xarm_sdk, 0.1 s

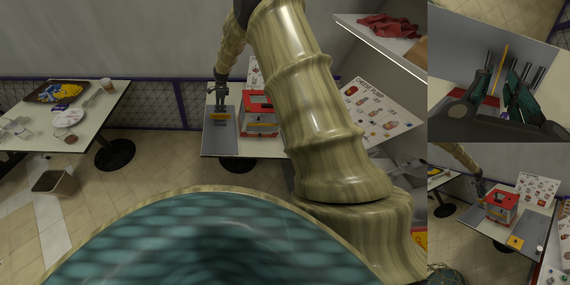R 865 -30 141, -1 0 -100, 100 -2 -1, 30. Base. Camera 123 1 765, 58 1 -81, 1 -100 0
arm.set_servo_cartesian([865.2, -30.2, 141.3, -179.2, 0.0, 89.0])
arm.set_gripper_position(227)
base.move(0.0, 0.0, 0.0)

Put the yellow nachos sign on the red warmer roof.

arm.set_servo_cartesian([865.9, -28.9, 134.5, -179.5, -0.1, 89.0])
